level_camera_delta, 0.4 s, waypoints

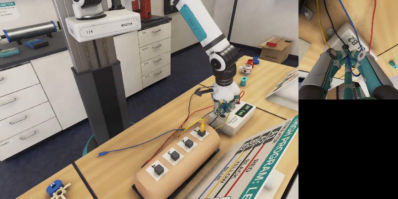R 289 480 593, 24 96 16, 79 -29 54, 10, tips 0 -16 148, 12 -2 148, 6 9 148, -6 9 148, -12 -3 147. Base. Camera 581, -3 58 82, 100 6 0

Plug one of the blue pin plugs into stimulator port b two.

R499505501500500499490t500504498i491502496m497495498r503496498l509502495 B500500500
